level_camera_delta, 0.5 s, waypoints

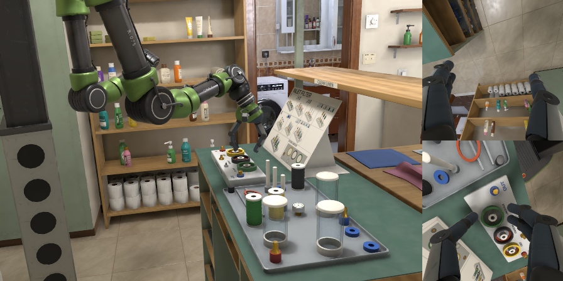R 100 357 1216, -12 99 -2, -97 -12 19, 51, tips 0 -34 146, 12 33 146, -12 33 146. L -311 294 1623, 10 98 16, -98 7 21, 126, tips 0 75 145, 12 -74 147, -12 -74 147. Base. Camera 1345, -1 26 97, 100 5 0

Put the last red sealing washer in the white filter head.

R508504375495514512499t500500500i500500500m500500500 L500500500500500500500 B500500500
